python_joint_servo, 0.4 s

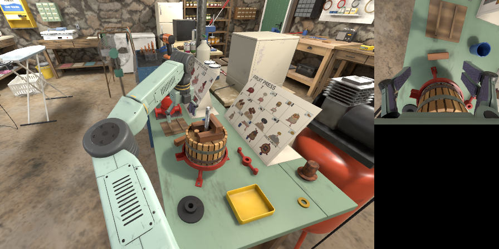R joints -61 101 78 67 90 100 -61, 801 294 168, 10 9 -99, 81 -59 3, 108. Torso joints 597. Base. Camera 237 33 564, 75 31 -58, 38 -92 0
arm.servo_j([-1.061, 1.768, 1.363, 1.175, 1.565, 1.744, -1.073])
arm.gripper.move(0.108)
torso.move(0.597)
base.move(0.000, 0.000, 0.000)

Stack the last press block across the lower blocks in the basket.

arm.servo_j([-0.971, 1.676, 1.439, 1.016, 1.570, 1.726, -1.061])
